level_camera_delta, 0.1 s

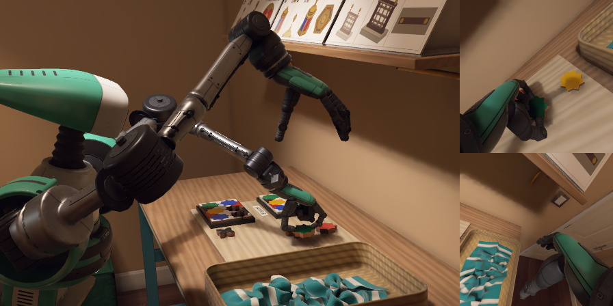R 136 248 1185, 0 100 0, 100 0 -7, 96, tips 15 -12 123, 21 106 124, 4 106 125, -13 107 122, -28 104 102. L 153 591 1594, 1 100 0, -98 1 -20, 26, tips 17 -19 107, 16 -76 108, 7 -44 66, -10 -41 59, -21 -41 53. Base. Camera 636, -1 23 97, 100 6 0

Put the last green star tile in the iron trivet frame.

R500500500500500500500 L478488529500493500485t500494498i501507498m500500498r500499498l500500499
